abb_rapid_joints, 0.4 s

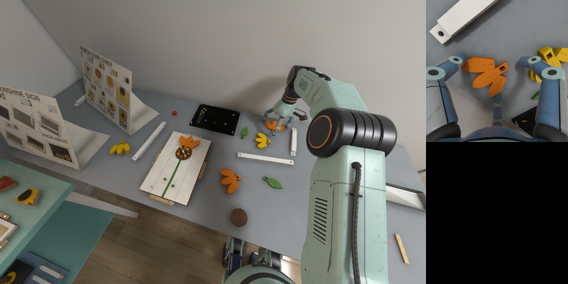R joints -7 47 50 0 80 -110, 601 84 20, -16 1 -99, -45 89 8, 104, tips 0 -65 146, 45 26 147, -53 33 146. Torso joints 117. Base. Camera 58 233 574, 53 18 -83, 32 -95 0
MoveAbsJ [-7.2,46.7,50.0,0.4,80.2,-110.1], vmax, fine, tool0;
g_MoveTo 103.6;
Set_thumb [0.0,-65.2,146.2];
Set_index [44.9,25.7,146.9];
Set_middle [-53.0,33.0,146.3];
Set_torso [117.1];
Set_base [0.0,0.0,0.0];

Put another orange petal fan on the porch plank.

MoveAbsJ [-8.1,39.4,55.5,0.7,78.7,-107.0], vmax, fine, tool0;
g_MoveTo 88.5;
Set_thumb [0.0,-58.5,146.9];
Set_index [45.0,25.8,146.9];
Set_middle [-46.7,24.8,147.2];
Set_base [0.0,0.1,0.0];
